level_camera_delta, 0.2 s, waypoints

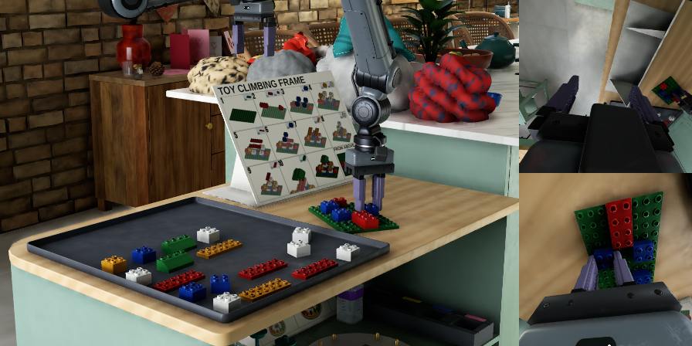R 233 507 1798, 0 100 0, -95 0 -32, 30. L -15 214 2214, 0 100 0, 74 0 -68, 94. Base. Camera 540, 0 24 97, 100 0 0

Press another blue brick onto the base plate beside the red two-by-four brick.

R499506499500500500490 L500500500 B500500500
